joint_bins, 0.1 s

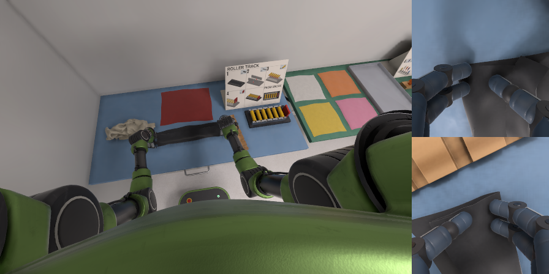R joints -6 4 73 -17 -40 -153, 538 -192 817, 0 0 -100, -98 19 0, 19, tips 0 -18 145, 12 18 146, -12 18 146. L joints 10 2 76 22 -42 146, 521 269 817, 0 0 -100, 97 -23 0, 19, tips 0 18 144, 12 -18 146, -12 -18 146. Torso joints 781. Base. Head -9 66. Camera 92 -8 1764, 40 -6 -91, -15 -99 0

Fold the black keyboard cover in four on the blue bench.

128 128 128 128 128 128 0 128 135 124 128 122 126 128 122 126 128 128 128 128 128 128 0 128 121 124 128 134 125 128 134 125 128 128 128 128 128 128
